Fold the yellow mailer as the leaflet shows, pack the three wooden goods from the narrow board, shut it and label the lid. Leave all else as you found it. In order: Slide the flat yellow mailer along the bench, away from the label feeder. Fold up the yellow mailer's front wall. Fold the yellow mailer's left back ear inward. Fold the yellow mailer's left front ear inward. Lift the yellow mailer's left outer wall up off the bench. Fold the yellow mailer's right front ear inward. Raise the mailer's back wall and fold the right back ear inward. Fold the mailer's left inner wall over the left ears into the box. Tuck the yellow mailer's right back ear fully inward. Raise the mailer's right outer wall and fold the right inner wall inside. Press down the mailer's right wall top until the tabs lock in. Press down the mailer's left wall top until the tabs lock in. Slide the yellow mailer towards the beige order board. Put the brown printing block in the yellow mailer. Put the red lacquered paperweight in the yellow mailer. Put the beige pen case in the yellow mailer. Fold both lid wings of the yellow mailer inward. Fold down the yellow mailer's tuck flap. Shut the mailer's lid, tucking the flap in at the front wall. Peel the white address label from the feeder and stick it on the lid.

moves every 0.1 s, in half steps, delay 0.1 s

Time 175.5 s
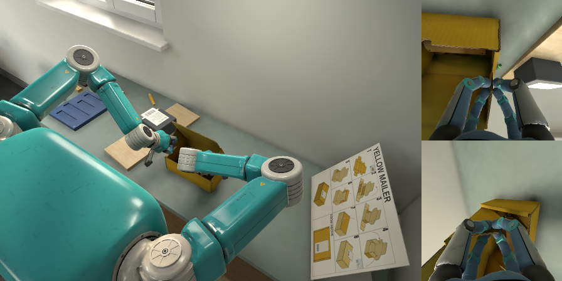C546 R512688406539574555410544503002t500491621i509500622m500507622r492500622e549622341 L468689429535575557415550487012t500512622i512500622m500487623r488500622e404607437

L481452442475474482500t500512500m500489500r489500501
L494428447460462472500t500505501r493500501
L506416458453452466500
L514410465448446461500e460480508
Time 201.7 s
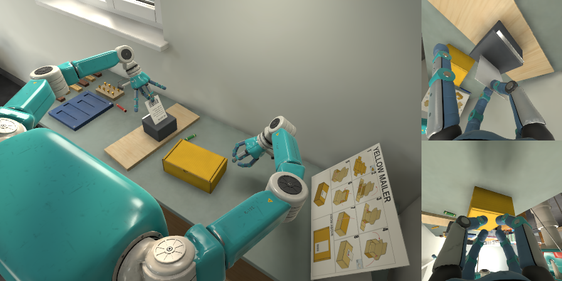C546 R533685411440580506436457436024t500481623i518500623m500518623r482500623e552632337 L443674482543588479432547556000t500506623i587500616m500497623r413500616e368627443

L522464480i498500501r502500501
L515472485i499500500r501500500
L507484490
Li498500501r502500501
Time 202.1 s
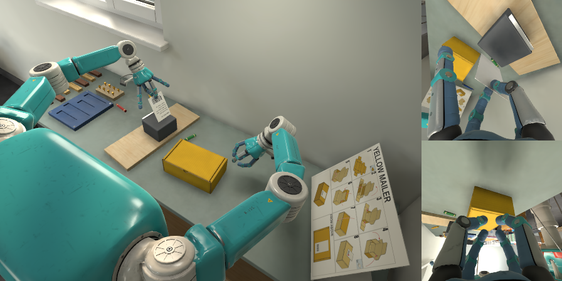C546 R533685411440580506436457436024t500481623i518500623m500518623r482500623e552632337 L448666478544588480432547557000t500506623i583500619m500497624r417500619e369625443

Li496500502r504500502
hold
L503498495499496502500i496500502r504500502
R497498501 L518500475499482506500i496500502r504500502
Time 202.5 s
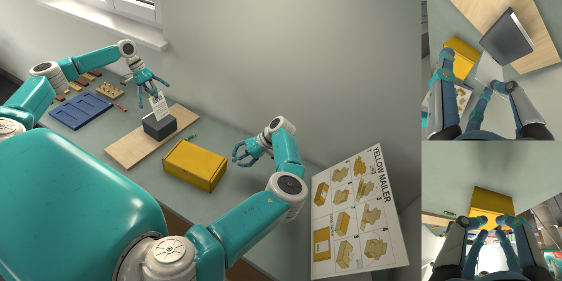C546 R533685411440580506436457436024t500481623i518500623m500518623r482500623e552632337 L449666478544588480432547557000t500506623i580500620m500497624r420500620e369624443

R494500503 L537502452499464511500
R491500504 L553502431499446515500
R489500503 L564502418500432518500
R488502505 L569504412501426514500e538476502
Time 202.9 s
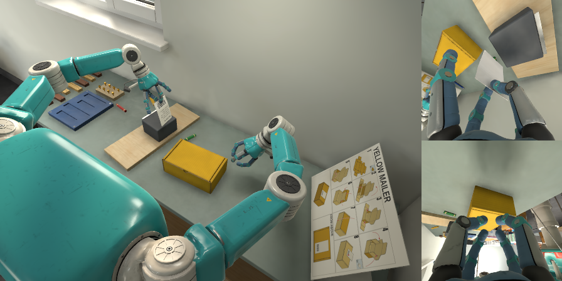C546 R532685412440580506437457436024t500481623i518500623m500518623r482500623e551632338 L456667469541591490417541537000t500506623i577500622m500497624r423500621e369623444

R490502506 L569506412502426510500e556478501
R490502506 L568504411503426506500e576482497
R490502506 L568504411504424505500e591488492
R488502505 L570506411504424500500e604494483
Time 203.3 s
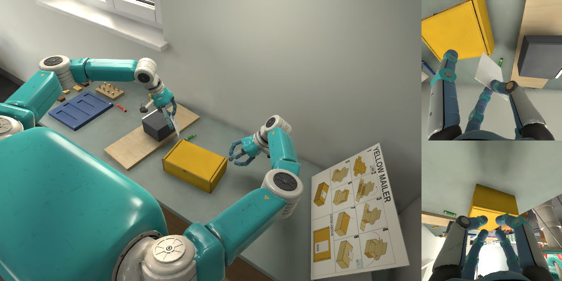C546 R530686414440580506436457436024t500481623i518500623m500518623r482500623e549633339 L470669451532594512406533489000t500506623i577500622m500497624r423500622e381618444

R487500507 L573506410507422495500
R487504507 L572508407511422492500
R490504506 L571506409513422489500
R491500504 L563504420513434489500
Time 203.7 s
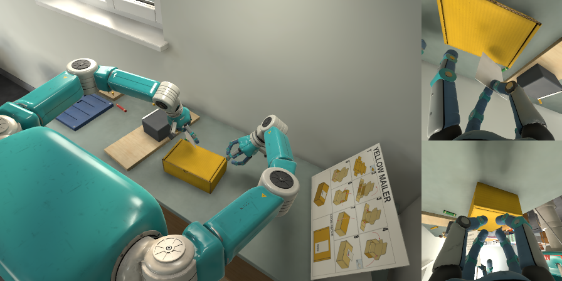C546 R528687415440580506437457436024t500481623i518500623m500518623r482500623e547633341 L486671432521592533427537442000t500506623i576500622m500497624r423500622e406618437

R492500502 L547502437511448488500
R495498502 L527500462506468492500
L508500484502488496500
R498496499
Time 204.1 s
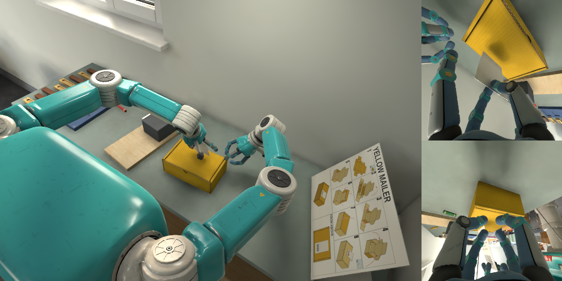C546 R526688416440580506436457436024t500481623i518500623m500518623r482500623e546634342 L496672419511588547457547423000t500506623i576500622m500497624r423500622e425620425

hold
hold
L499508497504502497500
L499522497509504496500
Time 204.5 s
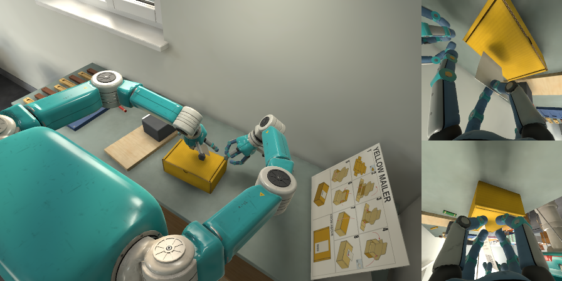C546 R526688416440580506436457436024t500481623i518500623m500518623r482500623e546633342 L496672418512588547458547422000t500506623i576500622m500497624r423500622e425620425

L498538492513504493500e504516497
L496548486514502491500e505522496
R498496499 L491548479513502493500e506524494
L485548474510502494500i499500500m500514492r501500500
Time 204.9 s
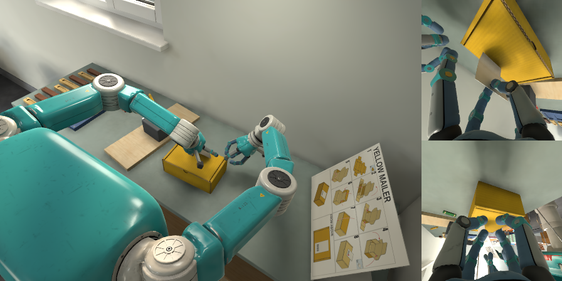C546 R526688416440580506436457436024t500481623i518500623m500518623r482500623e547634342 L496680417517583554459555427000t500507623i576500622m500498623r423500622e426624425

R482498504 L483548473509500496500
R462500512 L485548474509500496500
R440500520501502498500 L489542478506500497500t500490494
R423500525 L491534484506500497500
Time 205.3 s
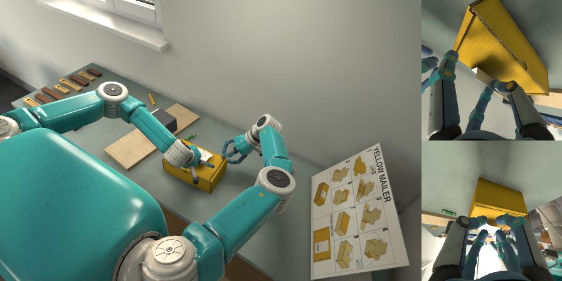C546 R523688418440580506437457436024t500481623i518500623m500518623r482500623e546634343 L493691412520578559461562432000t500507624i575500622m500498623r425500622e427630423

R414506525 L494520490
R414516522502502501500
R429524514
R456532506
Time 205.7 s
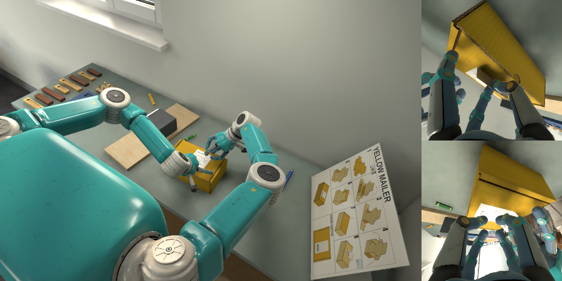C546 R505690423441580507435458436024t500481623i518500623m500518623r482500623e541636347 L492696410521576562462564434000t500507624i575500622m500498623r425500622e427634421

R478532502
R492530498
R498520499
Ri502500501
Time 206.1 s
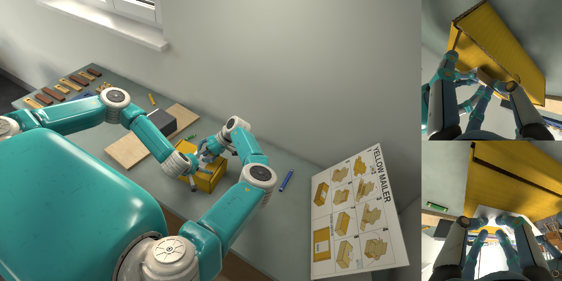C546 R499696425440580508435458436022t500483623i518500623m500518623r482500623e537639349 L492696410521576561462564434000t500507624i575500622m500498623r425500622e427634421

R500512496t500495502i504500502
Rt500494503i505500502
Rt500493503i506500503 Lt500491495m500512492
Rt500492503i507500503 Lt500496498m500506497
Rt500491504 Lt500501500m500499499
Rt500490504i508500503 Lt500502500m500498499
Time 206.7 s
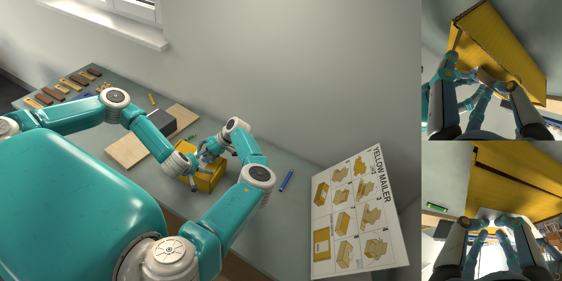C546 R499697425440580508435458436020t500485621i515500621m500518623r482500623e537640349 L492696410521576562462564434000t500507624i575500622m500498624r425500622e427634421

Rt500489504i509500504 Lt500503499m500496499
Rt500488505i510500504 Lt500504499m500495500
Lt500508499i508500496m500488501r492500496
Rt500487505i511500504 Lt500509499i514500492m500488501r486500492
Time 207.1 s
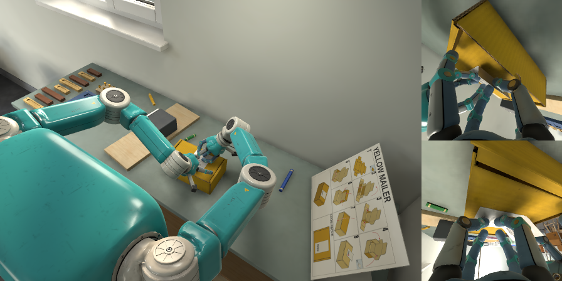C546 R499697425440580508435458436020t500485621i515500622m500518623r482500623e537640349 L492696410521576562462564434003t500512624i575500622m500495622r425500622e427634421

Rt500486505i512500504 Lt500508498i514500492r486500492
Rt500485505i513500504 Li513500491r487500491
Rt500484506i513500505 Li509500494r491500494
Rt500483506i514500505 L497488496t500500499i506500495r494500495
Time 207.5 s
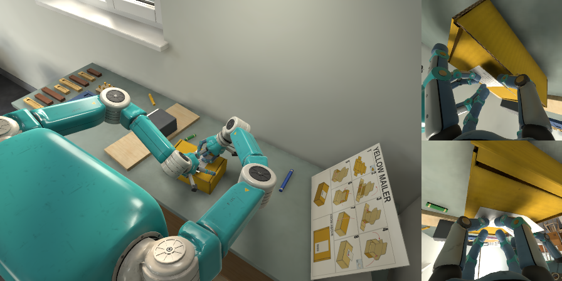C546 R499697425440580508435458436020t500485621i515500622m500518623r482500623e537640349 L492696411521576562462565434024t500522623i590500614m500484623r410500614e427634421

Ri515500505 L499476497t500499500
Rt500482506 L497470494t500498500i502500498m500499500r499500499
R500514496t500482505i515500504 L492470482t500496499
Rt500482505 L487470473t500494498m500497501r498500498
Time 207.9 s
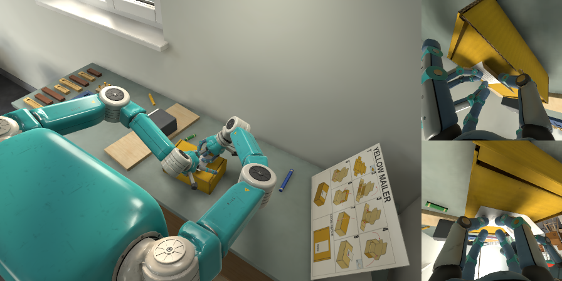C546 R499697425440580508436458436021t500484622i517500623m500518623r482500623e537640349 L492693411521576562462565434025t500525624i595500609m500486623r407500611e427633422

Rt500482505i514500504 L487472468t500492497r497500497
L486472467t500490496m500499500r497500497
Rt500483504 L486472467t500490496r498500498e505484498
Ri515500505 L491476475t500490496
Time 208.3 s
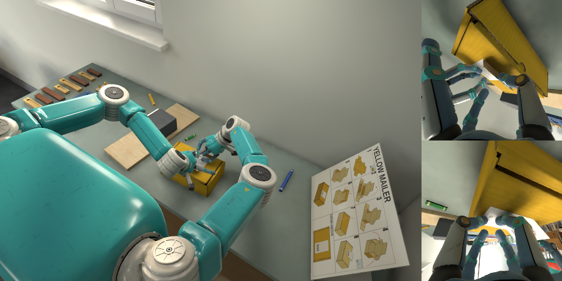C546 R498696424440579508436458436024t500481623i517500622m500518623r482500623e537639349 L490689407521575562462565434027t500524625i596500608m500483623r407500611e427631422

Ri517500506 L495484484t500491495
Rt500487503 Lt500491495r498500498
Rt500488503i519500506
Rt500488504 Lt500500501r498500498
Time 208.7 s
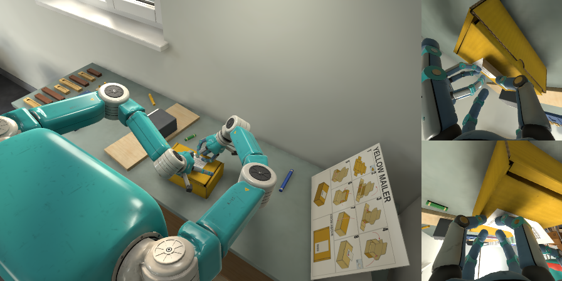C546 R499696425440580508435458436025t500480623i519500624m500518623r482500623e537639349 L488687404521576562462565434019t500516621i596500608m500483623r408500612e428630422

Lt500503503r496500496
Rt500489504i515500504 L501500503
L503502504
Rt500490504
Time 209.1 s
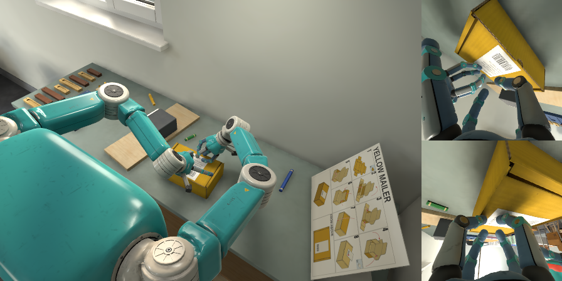C546 R499696425440580509435458436025t500480623i519500624m500518623r482500623e537639349 L488686404521576562462565434020t500516622i596500608m500483623r408500612e428629422

hold
Rt500491504
Rt500491503
Ri514500503 L495496502
Rt500491503 L470492505497500501500
R500512496t500492503 L446486508494500503500e468482531
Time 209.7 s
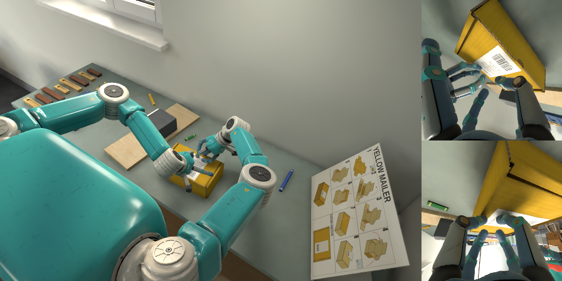C546 R499696425440580509435459436025t500480623i519500624m500518623r482500623e537639349 L488687404521576562462564434020t500517623i596500608m500483623r408500612e428630422

R500492496 L422482511491498504500e456460540
R494474490500500500500t500493503 L409478513490498506500e447442544
R478468468i509500502 L406476523490498506500e435444545
R460474443500498500500t500505498i495500499 L410474534489498508500e422456545
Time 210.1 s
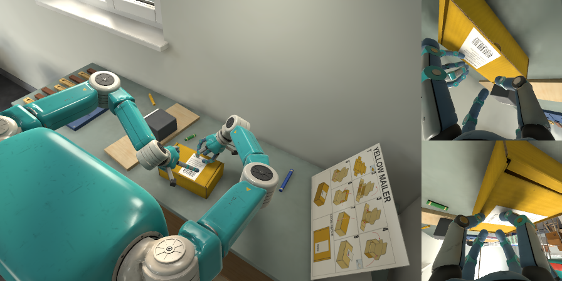C546 R498694424441580508435458436031t500474626i529500626m500518623r482500623e539638348 L473684406519580557460559430020t500517623i596500608m500483623r408500612e419622430

R453488430t500507497i489500497 L421472551487500507500e403466546
R453504430497498501500i488500497e526500477 L430472567487500507500e391470539
R463516446e520504475 L435474574489500508500e388470531
R474524464t500502500 L440476570490500506500e395474519
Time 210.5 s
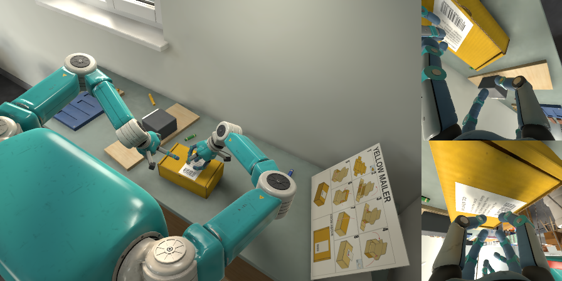C546 R489692411441580507436458436025t500480624i523500624m500518623r482500623e548636340 L455678417515586550458551425020t500517623i596500608m500483623r408500612e398613440

R488530480t500501500 L449480557493500505500e413490510
R497526494 L465482540495500504500e438498506
L482490520e472498501
R499508497 L495496504
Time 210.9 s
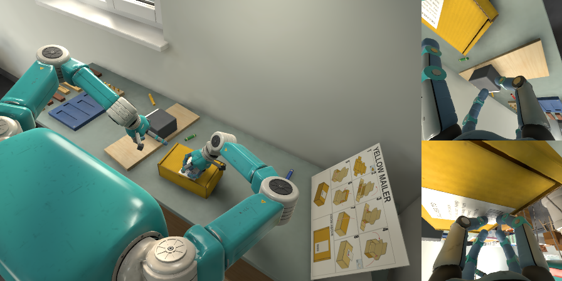C546 R486697406440580507436458436022t500483622i518500623m500518623r482500623e549639338 L444674430511589544456544422020t500517623i596500608m500483623r408500612e379610443

hold
Rt500496502
Rt500495502i502500501
Ri503500501
Rt500494503 L498498499
Rt500493503 L499496497
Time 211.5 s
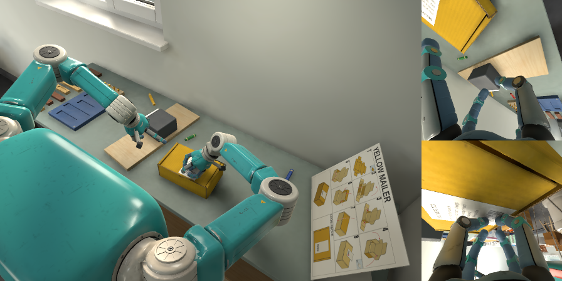C546 R486698406440580507436458436021t500484622i517500622m500518623r482500623e549639338 L444674430511589544456544422020t500517623i596500608m500483623r408500612e378610443

Ri504500501
Rt500492503 L498498499
Ri504500502 L498498499
Rt500489503i506500502m500502500r498500500 Lt500502500m500498500
R500486496t500479503i516500502m500510500r490500500 Lt500511500m500490500
R505458496t500468501i527500500m500518500r482500500 L500498500t500519500m500482500
